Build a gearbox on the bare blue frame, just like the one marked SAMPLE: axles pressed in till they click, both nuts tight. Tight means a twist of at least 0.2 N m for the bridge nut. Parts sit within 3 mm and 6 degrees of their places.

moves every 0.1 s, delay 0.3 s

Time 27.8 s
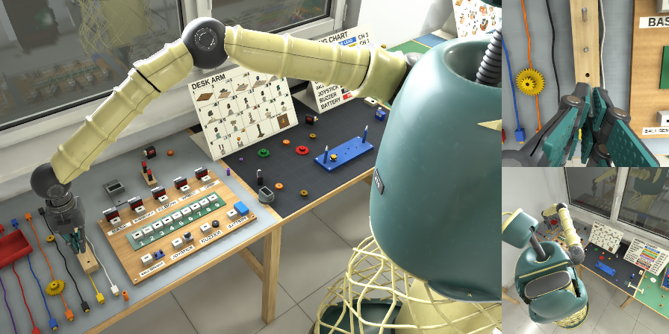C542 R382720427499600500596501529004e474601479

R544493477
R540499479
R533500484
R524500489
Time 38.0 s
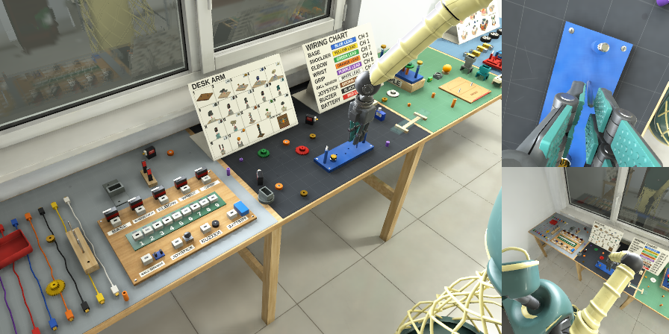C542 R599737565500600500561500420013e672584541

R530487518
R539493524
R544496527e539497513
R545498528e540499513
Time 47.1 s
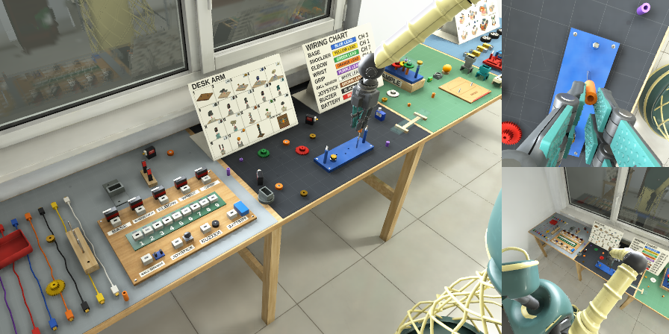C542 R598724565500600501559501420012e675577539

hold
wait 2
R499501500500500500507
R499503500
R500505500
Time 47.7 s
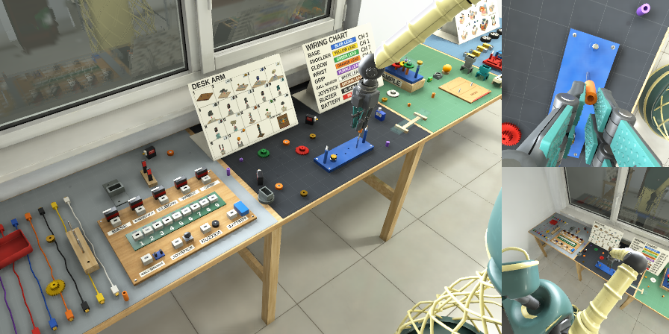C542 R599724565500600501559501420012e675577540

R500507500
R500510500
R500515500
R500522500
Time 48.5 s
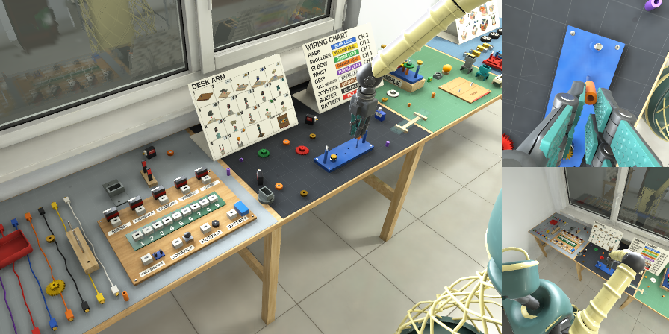C542 R599736565500600500559500419012e671585541

R500509500
R500504500
hold
hold
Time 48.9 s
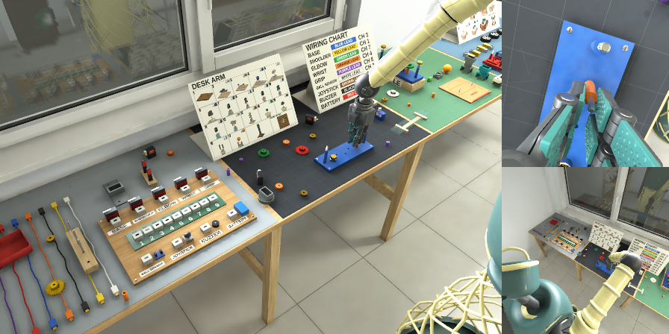C542 R599743565500600500559500419012e669590542

R500499500500500500515
R500499500500500500507
hold
hold
R499498500
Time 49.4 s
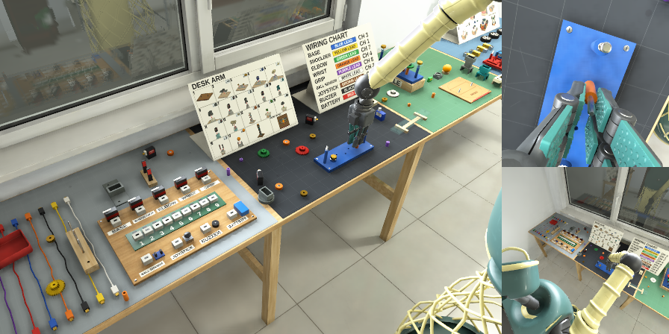C542 R599743565500600501559501420026e669590542

R499489500
R500477500500500500508
R501465500
R502458501e517473496
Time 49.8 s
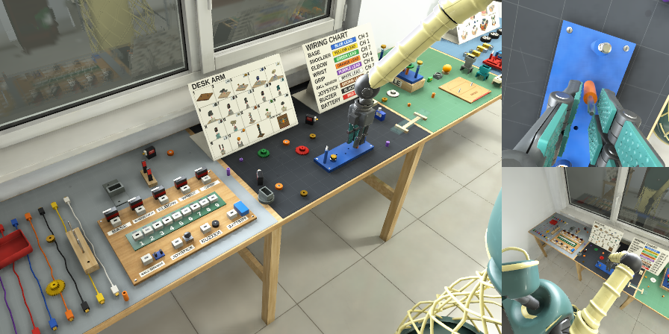C542 R598742565500600500559500420019e669589542

R506461509500501500500e521478499
R511469520500503500500
R518480534499504499500
R523489543499504499500
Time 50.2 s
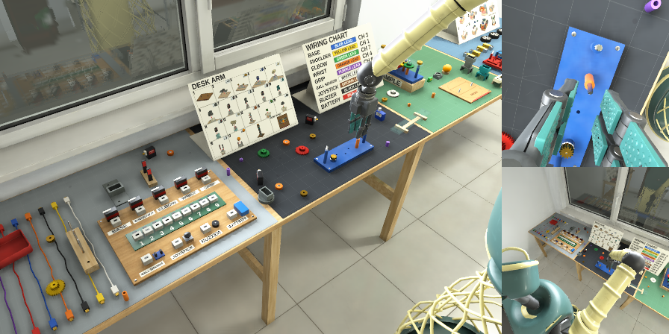C542 R600725567499600501559501419027e676578540

R525496546500504500500
R524499545500504500500
R521500538500504500500
R517500531500503500500
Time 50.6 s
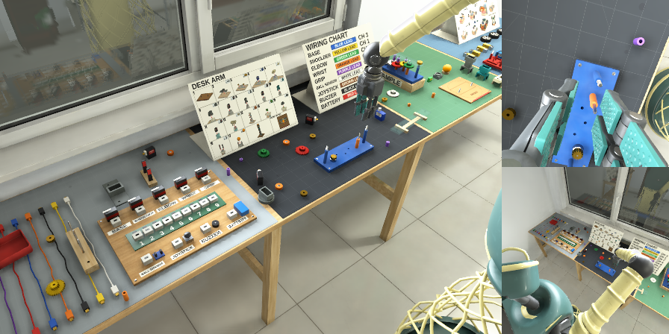C542 R607719582500600500555500416027e687578545

R511500521501502500500
R507500514
R503500506
R501499502
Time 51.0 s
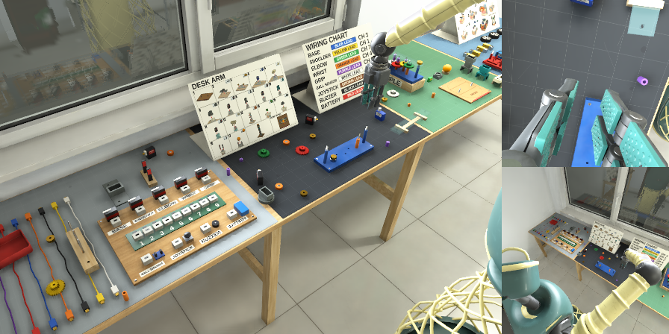C542 R616719598500600500550500413027e693583549

R500499500
hold
hold
hold
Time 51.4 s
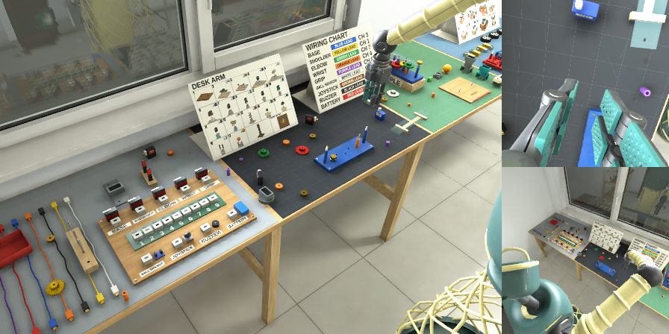C542 R617719600500600501550501413027e694583550

hold
hold
R499499499
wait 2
R500500500
B500500503
B500500512
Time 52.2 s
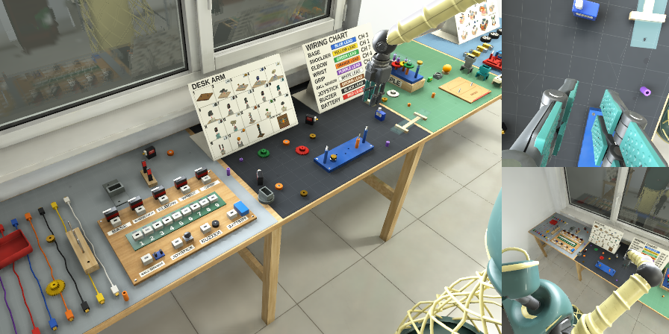C542 R617719600500600501550501413027e694583549

B500500524
R498500499 B500500536
R497500499 B500500547
R498500499 B500500557
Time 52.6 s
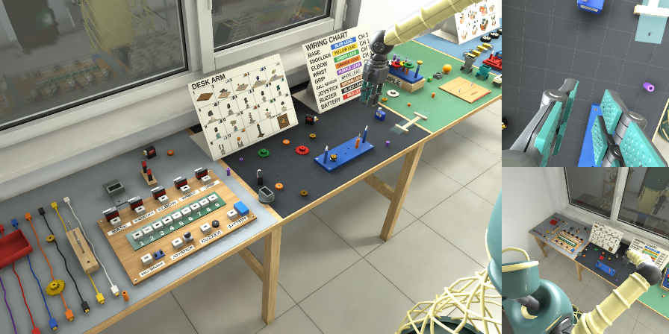C542 R610719597500600501553501415027e688583550

R499500499 B500500565
R499500499 B500500570
B500500574
B500500576
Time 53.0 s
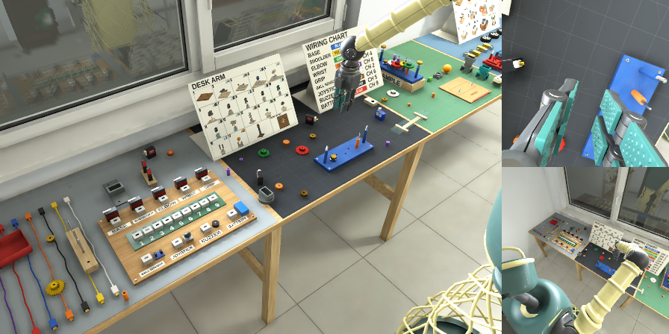C542 R576719582500600500566501425027e662583548

R500499499 B500500574
B500500570
B500500565
B500500558
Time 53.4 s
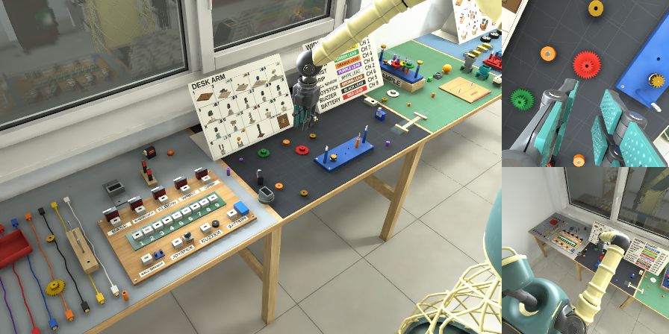C542 R533719548500600501583501444027e628583539

R501500501 B500500548
B500500537
B500500525
R501499501 B500500512
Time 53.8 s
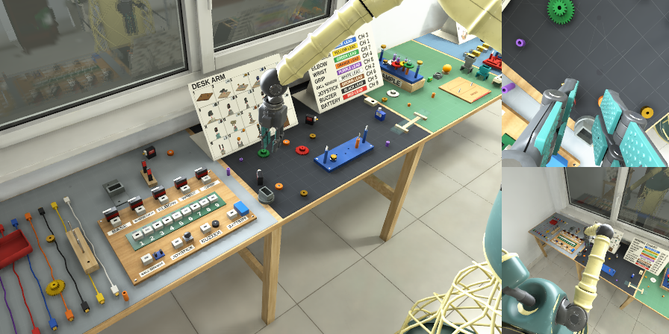C542 R510719521500600501591500459027e603583526

R502499502 B503500506
B510500510
B519500519
R496502499 B528501528
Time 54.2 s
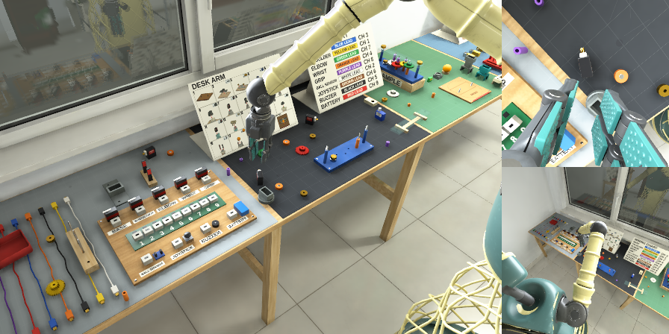C542 R505718515499600501593501462027e597583522

R497502498 B536501536
B543502542
B549502550
R498501499 B554503554
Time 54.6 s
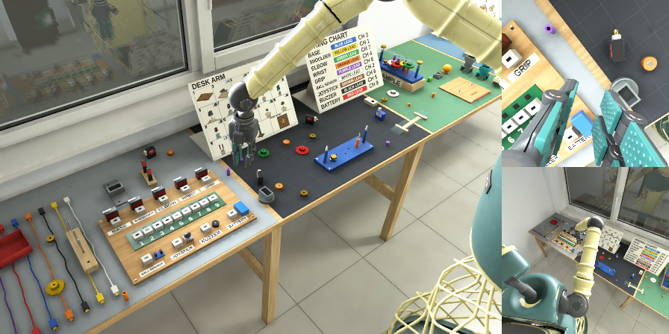C542 R482719502499600500596501472027e576583520

R498501499 B557503558
B559503558
B559503559
B557503558
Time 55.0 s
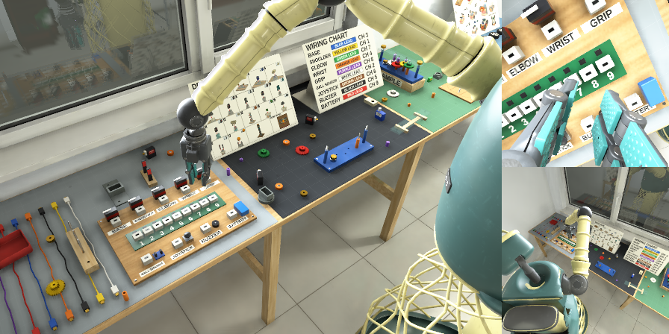C542 R444719475499600500599501489027e536583509

B554503555
B550502550
B544502543
R502498501 B537502538
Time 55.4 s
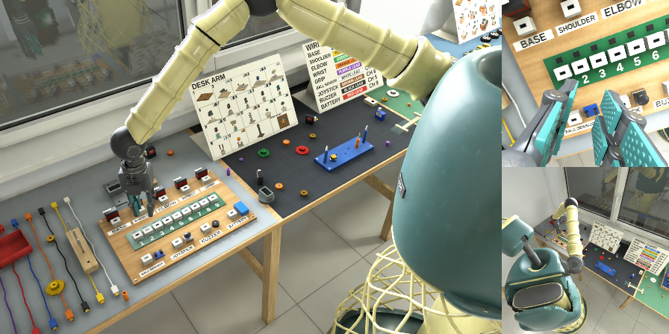C542 R411719442500600500600500506027e495583491

B529501529
B520501519
R502498502 B510501511
R502498502e499502505
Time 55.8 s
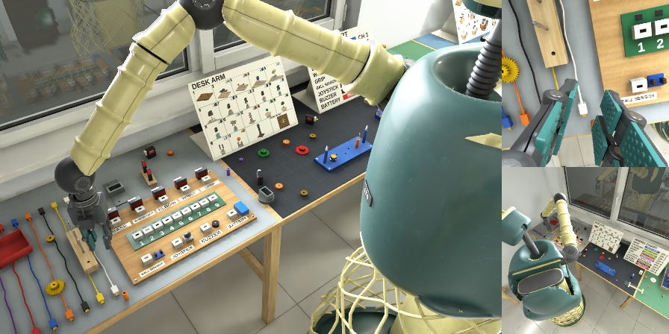C542 R395719421500600500599500516027e470583475

hold
hold
hold
hold
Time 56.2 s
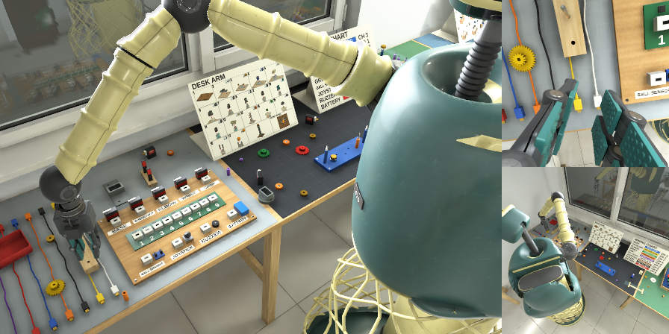C542 R393719418499600500598501517027e466583474

hold
hold
hold
hold
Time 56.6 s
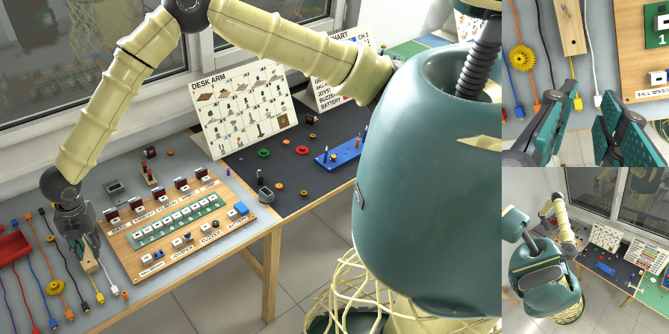C542 R393719418499600500598501518027e466584473

R494500506500501500500 B500500500
R486499513500502500500
R478500521500504500500
R471502527500505500500
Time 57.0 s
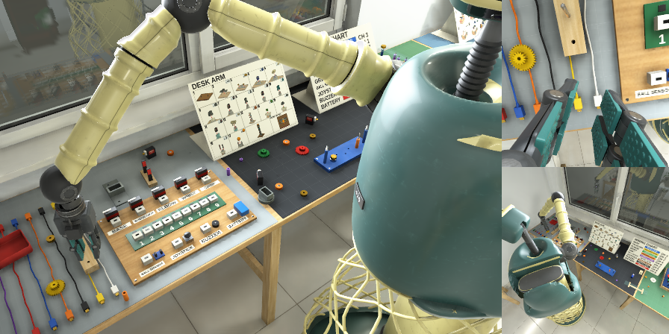C542 R391719419499600500599501517027e466584474

R470507529500505500500
R473512526500505500500
R481518518501504500500
R489521510501503501500
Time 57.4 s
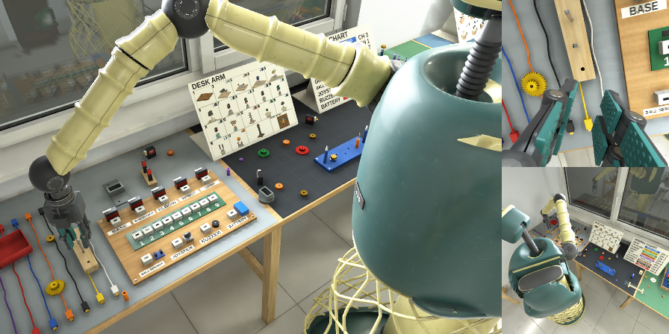C542 R380720429500600500599500510027e464591478

R496518504500502501500
R499511501
R500505500500501501500
hold
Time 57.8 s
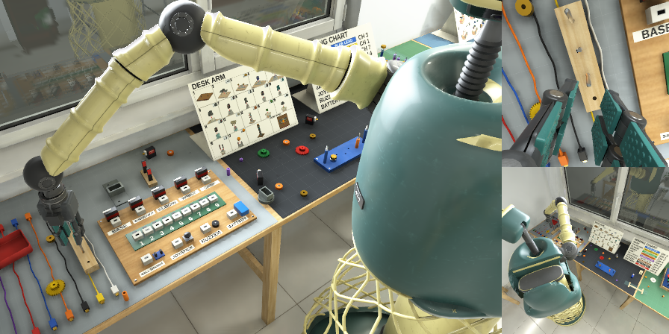C542 R375728435500600500600500505027e461599479

hold
hold
R500507499
R500515499
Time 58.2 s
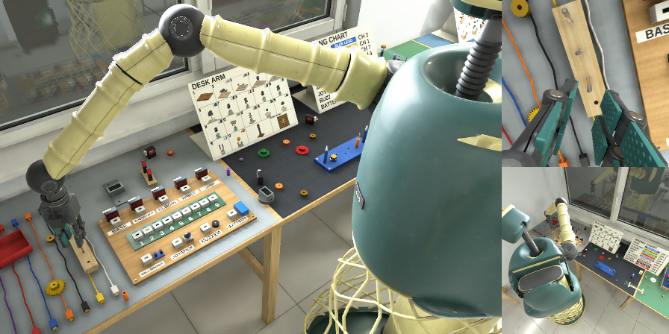C542 R375730435499600500600501504027e461600478

R500520499
R499520500
R500519500500500500500
R501518500e497515500
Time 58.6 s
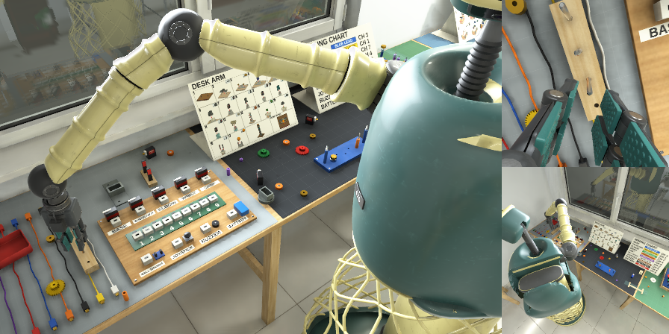C542 R375735435500600501600500505027e460604477

R500513500e498511501
R500508500
R500503499
hold
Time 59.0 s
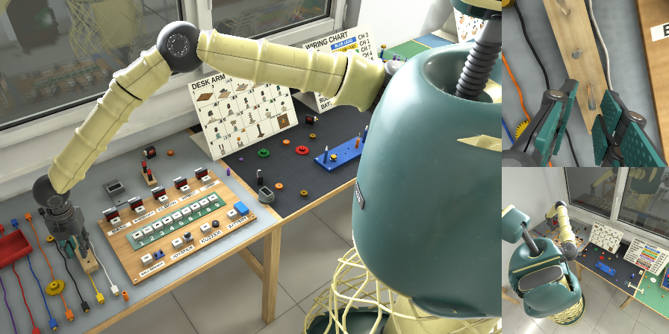C542 R375743435500600501600500505027e459610477

hold
R500499500500500500472
hold
hold
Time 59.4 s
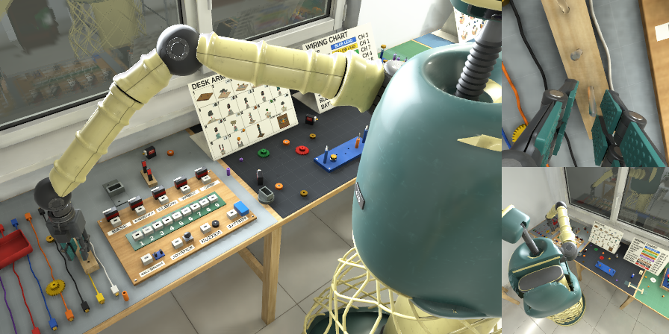C542 R374744435500600501600500505027e459611476

hold
hold
hold
hold
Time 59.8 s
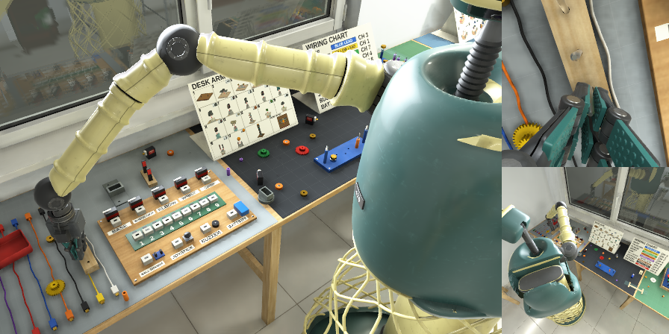C542 R374744435500600501600500505004e459611476

hold
R500490500
R500478500
R501464500
R501456499
R501451499
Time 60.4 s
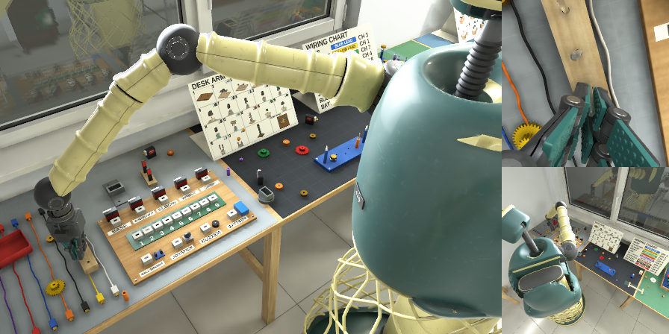C542 R374741435499600501600501505004e459607477

R503451500e510469509
R511457504
R522466508
R533479511
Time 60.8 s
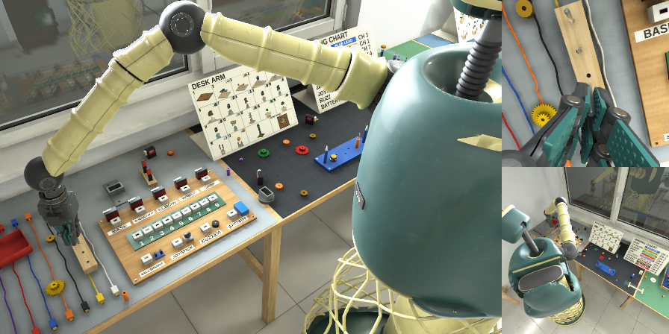C542 R375719435499600500600501505004e463593480

R540490513
R537497512
R530500510
R522501507
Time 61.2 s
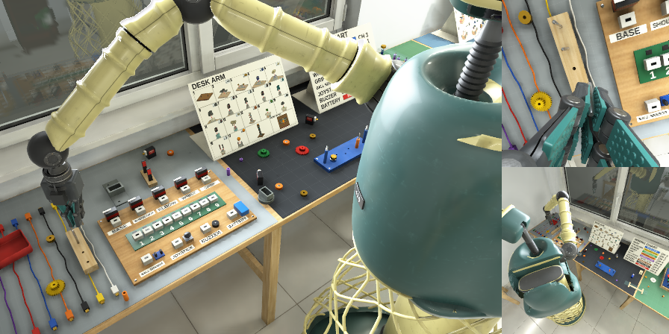C542 R386709438499600500600501505004e471577487

R514500505
R507500502
hold
hold
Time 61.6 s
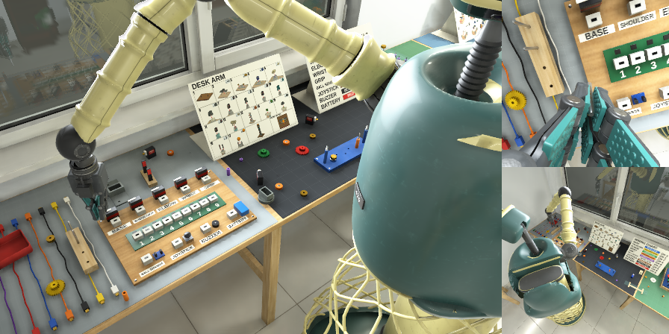C542 R398709442499600500600501505004e474571491

hold
hold
B498500495
B493500486
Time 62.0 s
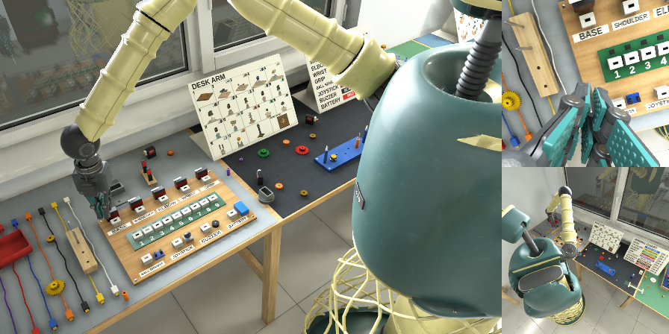C542 R399709443500600500600500505004e475571491

B488500477
R502498502 B484500468
B479501460
B475501451
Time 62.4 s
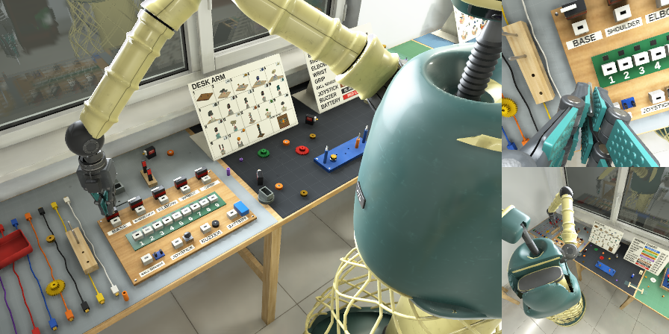C542 R403709451500600501600500500004e481571496

R502499501 B471501445
B468502438
B465502431
R501498500 B463502428
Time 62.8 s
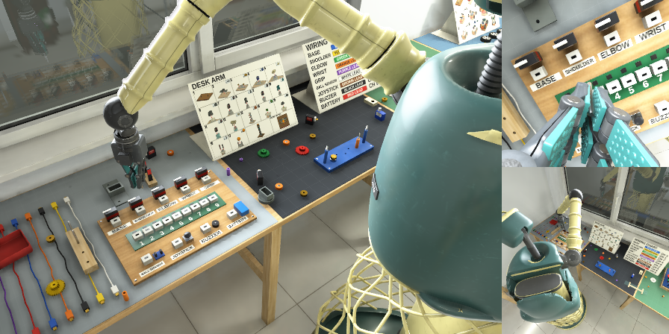C542 R425709486500600500599500483004e505571514

B461503424
B460503421
R501499500 B460503422
B460503422
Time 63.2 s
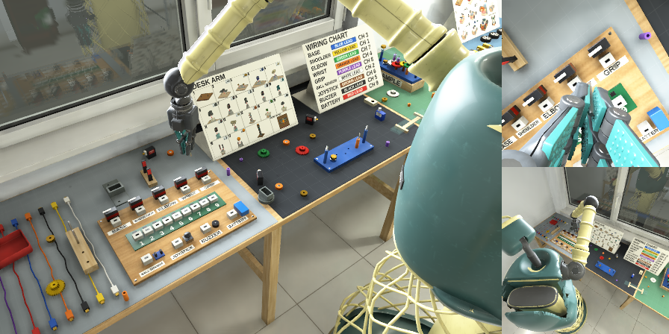C542 R458709521500600500593500464004e547571534

B460503423
R500499498 B462503426
B464503430
B466502435
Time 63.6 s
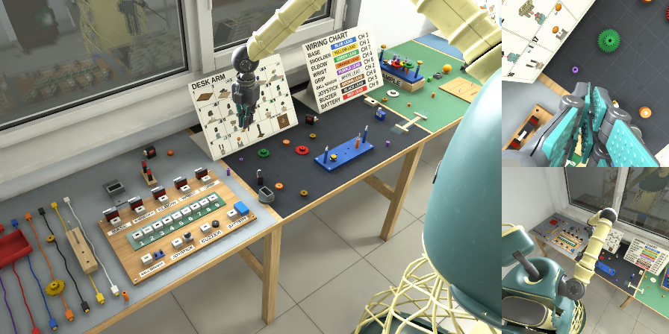C542 R513709556500600500580500440004e596571545

B469502441
B473502447
R499500499 B477502455
B481501464
